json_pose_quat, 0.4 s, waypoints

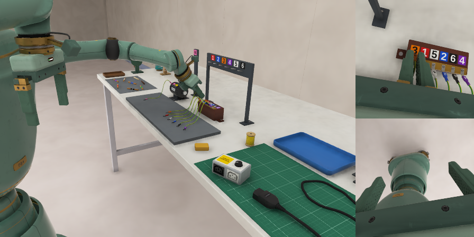R 386 -143 215, 0 0 -100, 0 -100 0, 110. L 704 458 69, 53 36 -77, 55 -83 -1, 7. Base. Camera 719 -647 416, -10 92 -38, 99 10 0
{"right": {"position": [0.386, -0.143, 0.215], "rotation": [0.001, 1.000, 0.001, 0.001], "gripper": 0.110}, "left": {"position": [0.704, 0.458, 0.069], "rotation": [0.103, -0.901, -0.270, -0.325], "gripper": 0.007}, "base": [0.000, 0.000, 0.000]}

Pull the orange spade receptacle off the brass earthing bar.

{"left": {"position": [0.715, 0.465, 0.053], "rotation": [0.103, -0.900, -0.269, -0.328], "gripper": 0.000}}
